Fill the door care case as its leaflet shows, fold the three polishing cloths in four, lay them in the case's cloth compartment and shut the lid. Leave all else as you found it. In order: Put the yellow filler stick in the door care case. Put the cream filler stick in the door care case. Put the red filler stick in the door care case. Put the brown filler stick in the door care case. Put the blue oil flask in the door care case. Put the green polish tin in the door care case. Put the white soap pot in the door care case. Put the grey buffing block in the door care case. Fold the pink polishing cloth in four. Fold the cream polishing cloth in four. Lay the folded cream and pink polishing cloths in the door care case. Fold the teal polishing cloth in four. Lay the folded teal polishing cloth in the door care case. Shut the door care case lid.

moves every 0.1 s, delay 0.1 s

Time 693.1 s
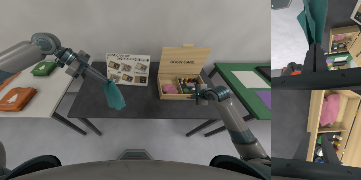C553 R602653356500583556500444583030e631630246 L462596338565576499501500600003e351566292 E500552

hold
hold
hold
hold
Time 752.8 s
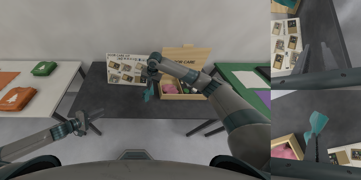C553 R527646367499600507412496548003e602595323 L440666328557550565493582443031e345599230 E500552

R537495518504518502500
R537495519504518502500
R538495519504518501500
R538495519503518501500e518494492
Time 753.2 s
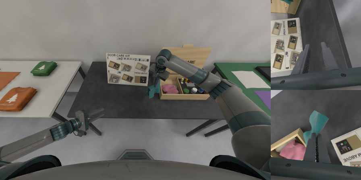C553 R540644373498599511425492565003e610594319 L440666328557550565493582443031e344599230 E500552

R538495519503518502500e518493492
R537494519503519502500
R537494519504518502500
R536496520504518502500
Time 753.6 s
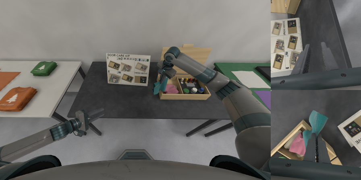C553 R552643380499599514441488580003e616592316 L440666328557550565493582443031e344599230 E500552

R535497522505518503500
R532499524505518503500
R531501525505517504500
R529502526505517504500
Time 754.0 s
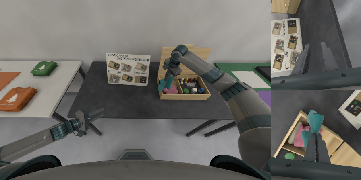C553 R564642388500598519459483590003e620592313 L440666328557550565493582443031e344599230 E500552

R530502526506517504500
R529502527506517504500
R529502526506517504500
R528503527506516504500
